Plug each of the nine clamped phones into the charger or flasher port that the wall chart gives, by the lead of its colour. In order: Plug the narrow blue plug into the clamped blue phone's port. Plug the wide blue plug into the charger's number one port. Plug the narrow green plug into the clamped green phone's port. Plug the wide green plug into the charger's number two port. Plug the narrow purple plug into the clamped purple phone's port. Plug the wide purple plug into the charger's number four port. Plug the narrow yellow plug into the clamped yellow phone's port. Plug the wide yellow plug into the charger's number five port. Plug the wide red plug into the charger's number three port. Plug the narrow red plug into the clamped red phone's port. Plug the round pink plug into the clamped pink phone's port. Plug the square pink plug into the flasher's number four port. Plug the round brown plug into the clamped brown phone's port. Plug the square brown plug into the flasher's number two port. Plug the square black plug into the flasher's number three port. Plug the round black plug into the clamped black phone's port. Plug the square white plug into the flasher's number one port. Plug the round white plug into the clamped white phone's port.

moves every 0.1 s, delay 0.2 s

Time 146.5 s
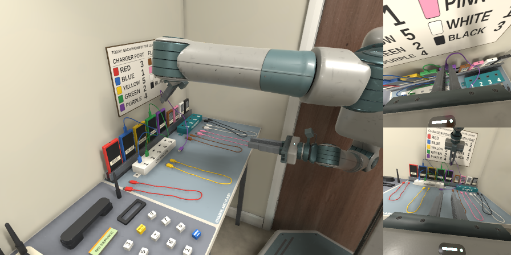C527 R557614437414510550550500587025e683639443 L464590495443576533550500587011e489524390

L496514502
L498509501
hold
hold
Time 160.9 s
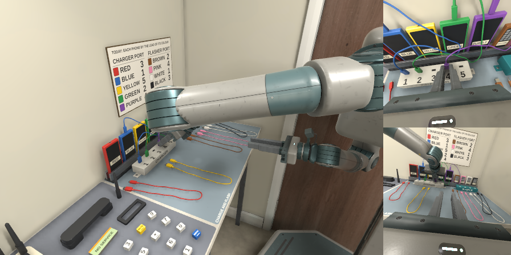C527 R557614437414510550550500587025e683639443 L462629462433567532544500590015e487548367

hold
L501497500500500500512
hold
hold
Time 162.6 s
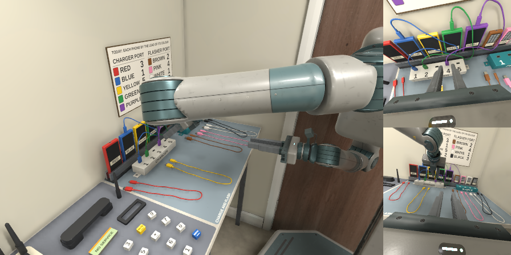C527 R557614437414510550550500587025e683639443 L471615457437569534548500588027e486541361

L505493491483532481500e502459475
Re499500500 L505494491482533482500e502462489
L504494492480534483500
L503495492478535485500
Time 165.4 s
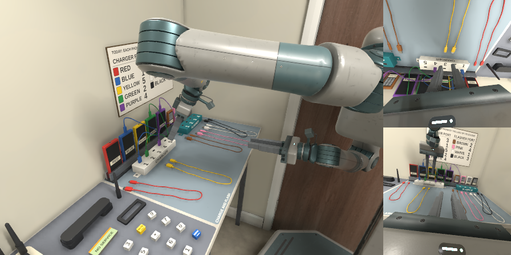C527 R557614437414510550550500587025e683639443 L477612443459591508480500402027e487514364

L503533499
L502522500
L502511499501501500500
L502504500
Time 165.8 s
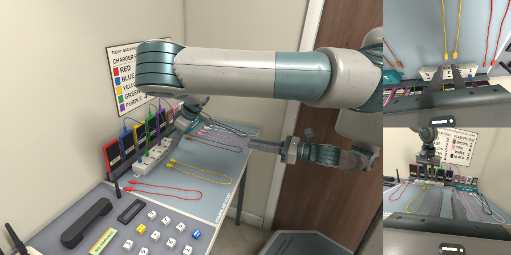C527 R557614437414510550550500587025e683639444 L478625443461591515463500407027e486523360

hold
hold
hold
L500501500501501503496
L500504500502502506500e499512496
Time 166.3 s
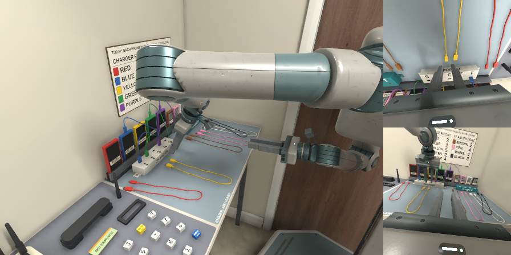C527 R557614437414510550550500587025e683639444 L478627443461591516463500407027e486525360

L499510501505505513500e499527494
L498514502508507519500
L498518502510507521500
L499516502511507520500
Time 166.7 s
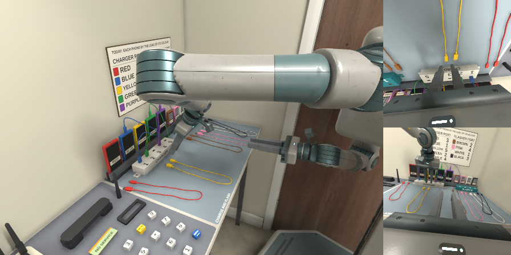C527 R557614437414510550550500587025e683638444 L478628443457588519461500408023e486528359

L500515502508505515500
L502514501505504509500
L501514501503502505500
L501513500
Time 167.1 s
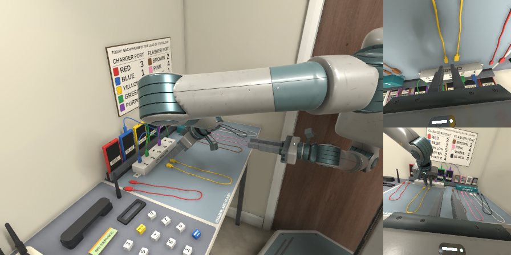C527 R557614437414510550550500587025e683639443 L477634443441575530454500411023e486539358

L501510500
L501507500
hold
L501501500
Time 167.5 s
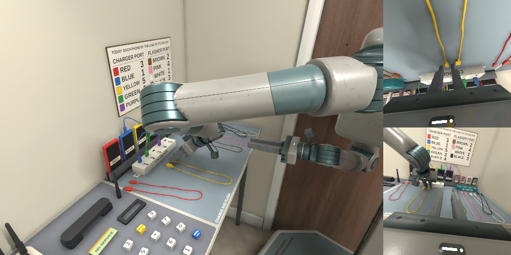C527 R557614437414510550550500587025e683639443 L477638444438571533453500412023e486544358

hold
hold
L501499500500500500477
hold
hold
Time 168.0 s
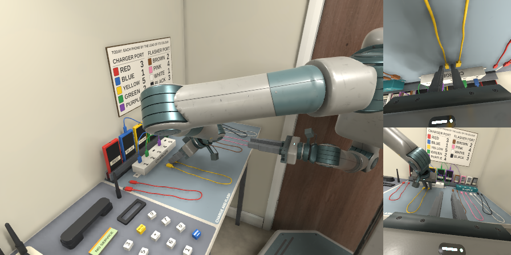C527 R557614437414510550550500587025e683639443 L477640444438571533453500412023e486544359

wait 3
L502496500
L502492500
L501483500
L501473500
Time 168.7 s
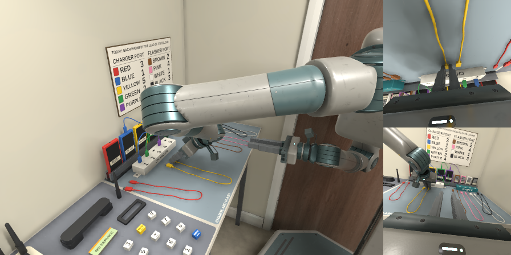C527 R557614437414510550550500587025e683639443 L477640444438571533453500412011e486544359

L501463500e499478493
L502456500e499474491
L502448500e499468490
L501441500
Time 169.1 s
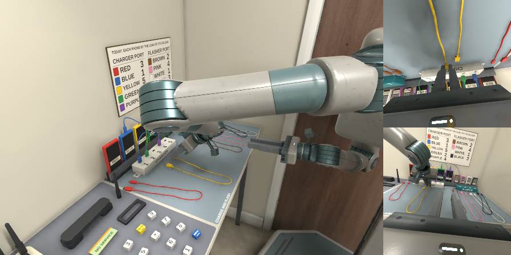C527 R557614437414510550550500587025e683639443 L477633444438571533453500412011e486541357

L501434500500499500500
L501428500
L499426501499495500500
L497428501499490499500e503459502
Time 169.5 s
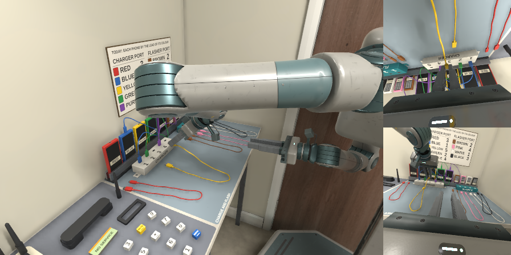C527 R557614437414510550550500587025e683639443 L477616444438571534453500412011e486530352

L494437503499482498500e503462522
L490450504499474497500e502467535
L487466504498467496500e502475548
L486480504498463496500
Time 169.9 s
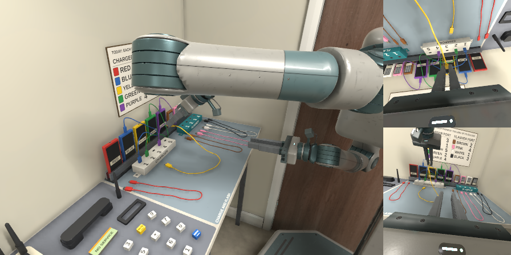C527 R557614437414510550550500587025e683639443 L476593444437572528460501408011e487518351

L486490504499461495500
L487496503500461494500
L487498503501461493500
L487499503502461492500
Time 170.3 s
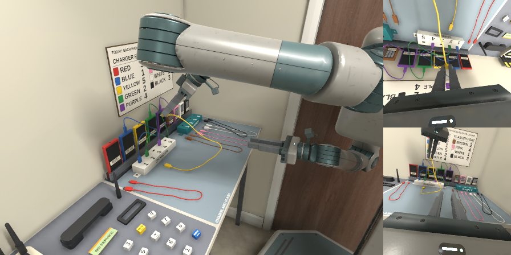C527 R557614437414510550550500587025e683639443 L471585445435576502497500400011e487511367

L487499504503461492500
L488499504505461491500
L488500504506461491500
L488499503509461490500
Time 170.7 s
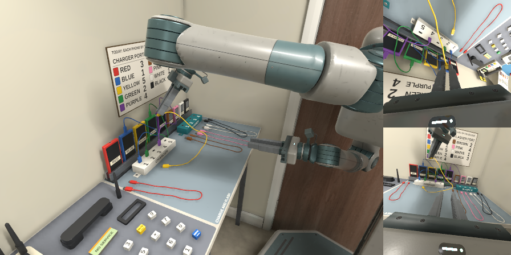C527 R557614437414510550550500587025e683639443 L466585446447581477540500408011e489513380

L489500503511461490500
L489500503513461490500
L490500504515461491500e499508501
L490501504517462492500e498506492
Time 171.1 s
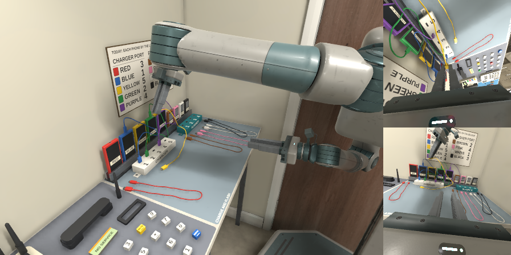C527 R557614437414510550550500587025e683639443 L462585447469589465575500434011e489516386

L491500504520462494500e495507482
L491501504523461495500e493509470
L492500505525461497500
L492501505527461499500
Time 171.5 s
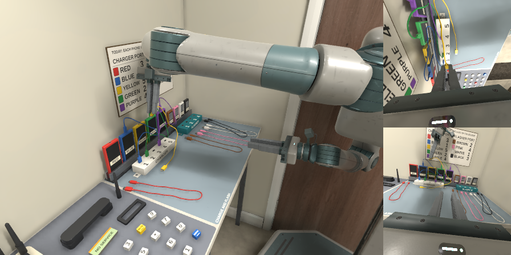C527 R557614437414510550550500587025e683639443 L458586449492596473596500471011e489518385

L492501506528461502500
L490501507529461505500
L488501509529461509500
L487502510529461512500
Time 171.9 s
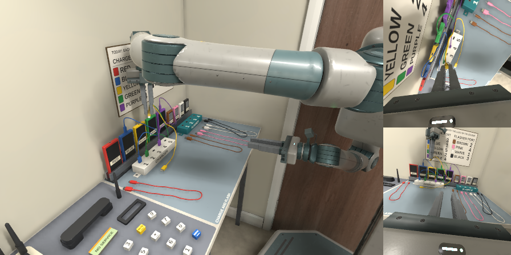C527 R557614437414510550550500587025e683639443 L455587450499600500599501514011e486521371

L486501511528462516500
L487501511527462519500
L488501511525463521500
L489502511522465522500
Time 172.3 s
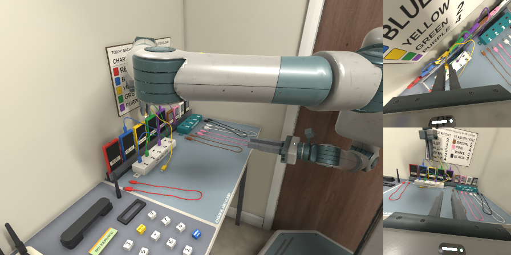C527 R557614437414510550550500587025e683639443 L450588453481595526584502555011e486525353

L490503511519470520500
L491506510514477517500
L491510508509485512500
L492515505e499510514
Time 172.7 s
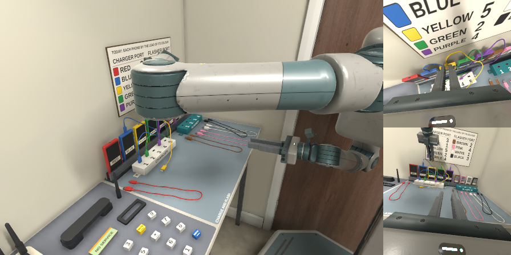C527 R557614437414510550550500587025e683639443 L446589456448579534556501583011e486530349

L494516503502496504500
L496515502
L498509501
L500504500500500500500
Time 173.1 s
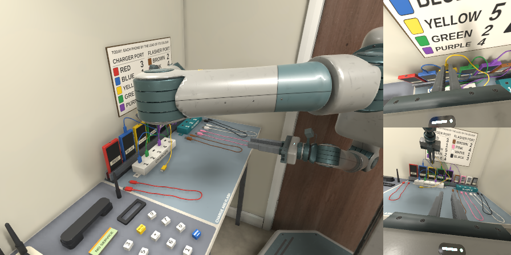C527 R557614437414510550550500587025e683639443 L443593458436570532544500590011e486534353

L501501500
hold
hold
hold
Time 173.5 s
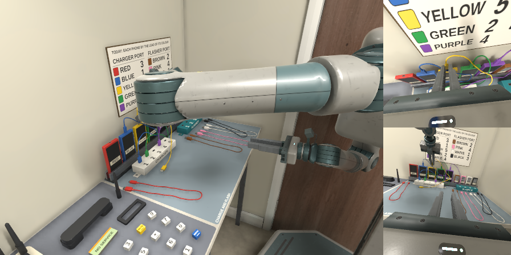C527 R557614437414510550550500587025e683639443 L442596458436570531544500590011e486536353

L500499501
L499500501499500499500
L499502501
L500503501
L502502500
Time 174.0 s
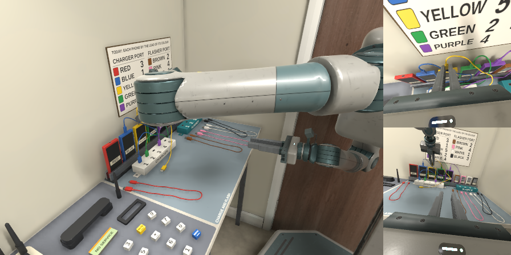C527 R557614437414510550550500587025e683639443 L442597459436570531544500590011e486536354

L503501499
hold
hold
L502500500
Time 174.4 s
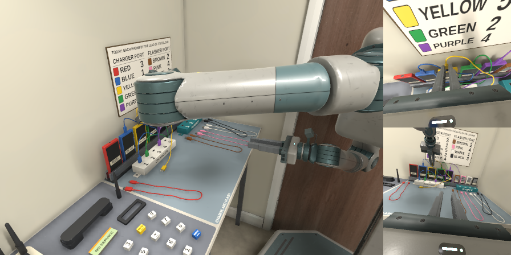C527 R557614437414510550550500587025e683639443 L442598459436571531544500590011e486536354

L502502500
L502505500
L501508500500500499500
L501511500
L501513500499500498500
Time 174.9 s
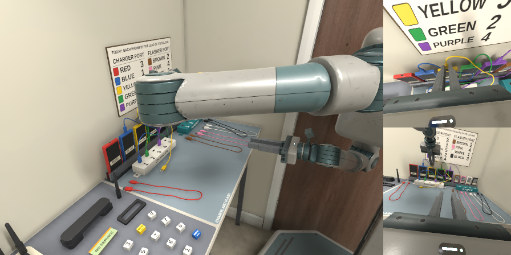C527 R557614437414510550550500587025e683639443 L442598458436571531544500590011e486536354

L500513500499500497500
hold
L501509500499500498500
L501507500499500500500
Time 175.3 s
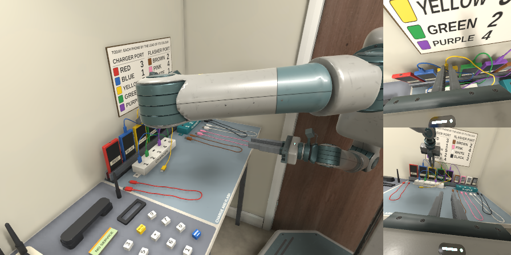C527 R557614437414510550550500587025e683639443 L442600459436571531544500590011e486538354

L501505500499500501500
L501502500
L501501500
hold
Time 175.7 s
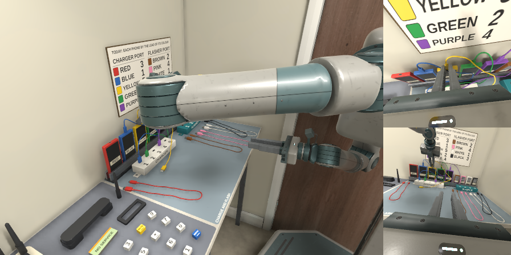C527 R557614437414510550550500587025e683639443 L442600459436570531544500590011e486538354

L501501500500500499500
hold
hold
L501499500
L501497500
